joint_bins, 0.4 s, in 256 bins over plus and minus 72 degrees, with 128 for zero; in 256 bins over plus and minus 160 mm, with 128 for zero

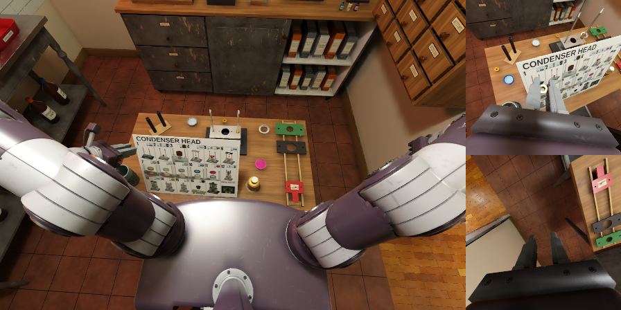R joints 56 26 39 66 0 50 -40, 317 -564 311, 0 0 -100, 27 96 0, 29. L joints 64 11 46 105 70 47 24, 328 380 306, 60 -34 -72, -49 -87 -1, 16. Torso joints 840. Base. Head 3 63. Camera 4 2 935, 45 2 -89, 5 -100 0

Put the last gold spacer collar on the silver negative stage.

128 128 128 128 128 128 128 78 97 129 126 125 136 125 134 0 128 128 128 128 128 128
